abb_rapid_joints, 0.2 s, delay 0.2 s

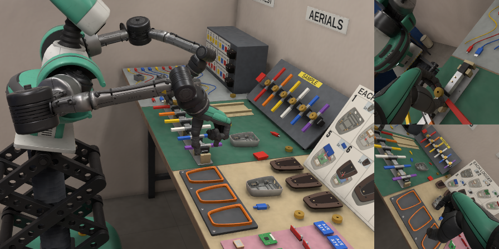R joints 79 116 -54 105 124 -68 -34, 397 -502 173, 0 0 -100, 91 42 0, 32, tips 15 14 125, 15 79 125, 7 44 74, -10 40 66, -21 39 59. L joints 116 14 -104 74 128 -112 -139, 466 49 74, 0 -1 -100, 94 -35 0, 21, tips 16 -30 124, 24 -66 125, 6 -66 125, -10 -43 56, -22 -41 51. Torso joints 158. Base. Camera 65 -1384 670, 27 86 -42, 96 -28 4
T_ROB_R: MoveAbsJ [78.6,115.6,-53.9,104.5,123.6,-68.1,-33.7], vmax, fine, tool0;
T_ROB_R: g_MoveTo 32.3;
T_ROB_R: Set_thumb [15.1,14.1,124.5];
T_ROB_R: Set_index [15.1,79.2,125.1];
T_ROB_R: Set_middle [6.6,43.6,74.3];
T_ROB_R: Set_ring [-9.8,40.4,65.8];
T_ROB_R: Set_little [-21.2,38.6,59.3];
T_ROB_L: MoveAbsJ [116.2,13.8,-103.7,74.5,128.4,-111.9,-139.0], vmax, fine, tool0;
T_ROB_L: g_MoveTo 21.4;
T_ROB_L: Set_thumb [15.6,-29.6,124.2];
T_ROB_L: Set_index [23.8,-66.0,125.1];
T_ROB_L: Set_middle [6.1,-66.0,125.4];
T_ROB_L: Set_ring [-10.0,-43.0,55.9];
T_ROB_L: Set_little [-21.8,-41.5,51.2];
Set_torso [157.5];
Set_base [0.0,0.0,0.0];

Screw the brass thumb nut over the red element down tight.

T_ROB_R: MoveAbsJ [78.6,115.6,-53.9,104.5,123.7,-68.2,-33.7], vmax, fine, tool0;
T_ROB_R: g_MoveTo 32.0;
T_ROB_R: Set_thumb [15.5,14.8,124.2];
T_ROB_R: Set_index [15.2,78.9,125.5];
T_ROB_R: Set_middle [6.6,43.7,73.6];
T_ROB_R: Set_ring [-9.9,40.4,65.9];
T_ROB_R: Set_little [-20.8,38.7,58.7];
T_ROB_L: MoveAbsJ [117.8,27.4,-105.4,82.8,139.9,-89.8,-101.6], vmax, fine, tool0;
T_ROB_L: g_MoveTo 34.0;
T_ROB_L: Set_thumb [15.5,-23.5,124.2];
T_ROB_L: Set_index [23.9,-71.6,125.1];
T_ROB_L: Set_middle [6.0,-70.7,125.3];
T_ROB_L: Set_ring [-10.0,-41.5,59.9];
T_ROB_L: Set_little [-21.8,-40.5,54.7];
Set_base [0.0,-0.1,0.0];
